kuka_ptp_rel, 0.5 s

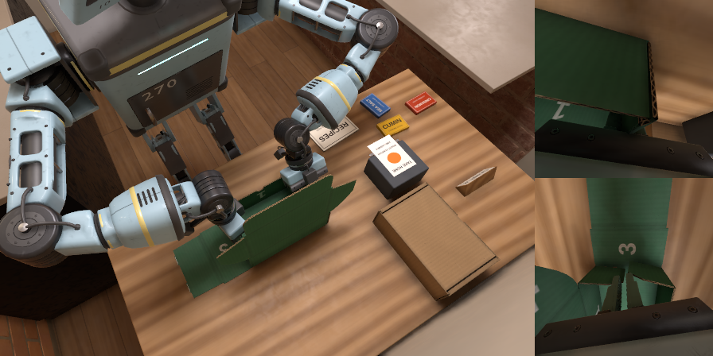R joints 108 29 -99 108 75 -78 -16, 460 -91 856, 10 2 -99, -99 -12 -10, 10. L joints 102 38 -108 118 34 -70 92, 491 140 813, 54 -4 -84, 8 100 0, 9. Torso joints 425. Base. Camera 765 -144 1668, -42 23 -88, 57 82 -6

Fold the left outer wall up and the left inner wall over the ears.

R: PTP_REL {A1 1.90, A2 2.51, A3 3.47, A4 2.10, A5 3.71, A6 -4.05, A7 11.31}
R: GRIP(16.6)
L: PTP_REL {A1 -0.12, A2 0.17, A3 0.01, A4 0.11, A5 -0.06, A6 0.22, A7 0.09}
L: GRIP(13.0)
